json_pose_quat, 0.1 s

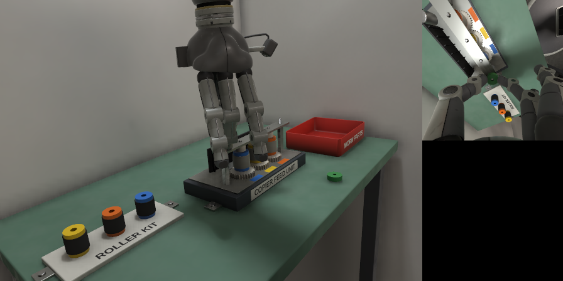R 600 8 122, 1 0 -100, -92 38 0, 20, tips 0 -23 176, 30 95 176, 0 20 178, -30 99 175. Camera 180 319 276, 79 -54 -30, -58 -81 -9
{"arm": {"position": [0.600, 0.008, 0.122], "rotation": [0.003, -0.556, 0.831, 0.000], "gripper": 0.020, "thumb": [0.000, -0.023, 0.176], "index": [0.030, 0.095, 0.176], "middle": [0.000, 0.020, 0.178], "ring": [-0.030, 0.099, 0.175]}}

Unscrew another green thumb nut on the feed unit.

{"arm": {"position": [0.600, 0.007, 0.122], "rotation": [-0.001, -0.552, 0.834, -0.001], "gripper": 0.005, "thumb": [0.000, -0.018, 0.175], "index": [0.030, 0.094, 0.176], "middle": [0.000, 0.013, 0.176]}}
